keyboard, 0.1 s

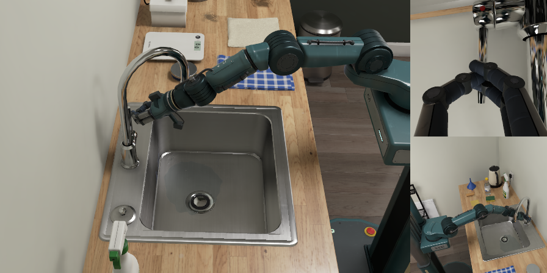R -180 996 1091, -81 56 15, -18 0 -98, 0, tips 0 0 115, 10 -3 121, -10 -7 118. Camera 2031, 1 70 71, 100 -2 0

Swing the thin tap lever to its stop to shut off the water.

> z2 thumb 0 2 0 middle 0 1 1
